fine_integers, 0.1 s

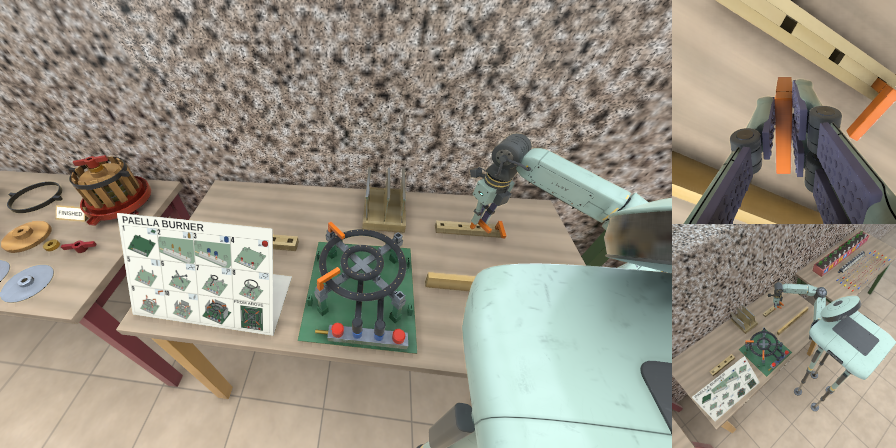R 703 -18 120, 6 0 -100, 53 -85 3, 12. Base. Camera -10 300 785, 68 13 -72, 15 -99 -3
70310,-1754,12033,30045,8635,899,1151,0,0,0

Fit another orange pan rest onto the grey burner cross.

68876,-555,12406,29202,11091,836,0,-3,3,0
